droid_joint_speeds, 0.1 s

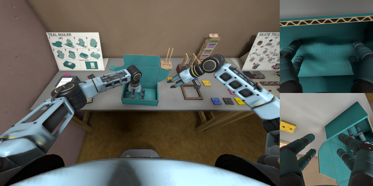R joints 46 60 -45 108 82 -71 -95, 517 -210 975, 30 43 -85, -68 72 12, 45, tips 18 -30 131, 19 31 131, -19 31 131, -19 -31 131. L joints 67 13 -83 70 68 -84 -41, 507 30 835, 0 0 -100, 14 99 0, 100, tips 19 58 131, 19 -58 131, -19 -59 131, -19 59 131. Torso joints 717. Base. Head 0 54. Camera 123 -2 1407, 58 0 -81, 0 -100 0

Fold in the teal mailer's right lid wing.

[-0.10, -0.26, 0.21, -0.77, 0.66, 0.13, -1.96, 0.60, 0.000, 0.000, 0.000, 0.000, 0.000, 0.000, 0.000, 0.000, 0.000, 0.000, 0.000, 0.000, 0.00, 0.00, 0.00, 0.00, 0.00, 0.00, 0.00, 0.11, 0.000, 0.000, 0.000, 0.000, 0.000, 0.000, 0.000, 0.000, 0.000, 0.000, 0.000, 0.000, 0.000, 0.000, 0.000, 0.00, 0.00, 0.00]
